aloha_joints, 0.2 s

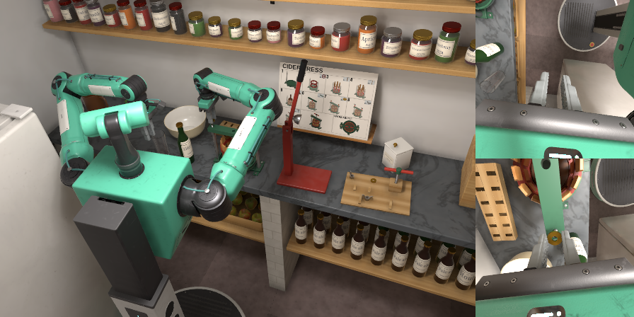R joints 107 13 -104 79 -72 84 -24, 637 -4 251, 0 0 -100, -100 5 0, 22. L joints 115 35 -72 130 127 -99 4, 318 102 400, 0 -2 -100, -99 14 0, 21. Torso joints 707. Base. Camera -681 -702 1341, 67 31 -67, 32 -94 -11
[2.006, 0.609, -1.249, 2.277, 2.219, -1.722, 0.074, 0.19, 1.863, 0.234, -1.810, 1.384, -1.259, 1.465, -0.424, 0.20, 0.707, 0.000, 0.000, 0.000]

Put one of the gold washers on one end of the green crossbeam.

[2.006, 0.609, -1.249, 2.277, 2.219, -1.721, 0.074, 0.19, 1.856, 0.227, -1.812, 1.382, -1.263, 1.458, -0.418, 0.01, 0.707, 0.000, 0.000, 0.000]
